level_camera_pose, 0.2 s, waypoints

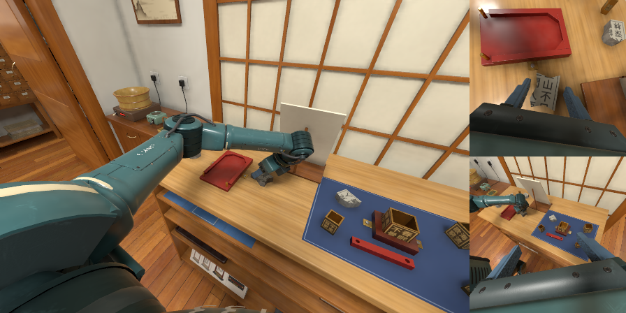R 353 66 -5, -3 63 78, 99 -7 10, 110. L 104 423 483, -34 83 44, 79 0 61, 66. Base. Head 32 36. Camera 464, 0 59 81, 100 0 0
R588516249497563578599493510110 L526606371466583544579500561066 B500500500 E500500

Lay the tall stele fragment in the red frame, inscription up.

R588517249 L525609371466583544579500561066
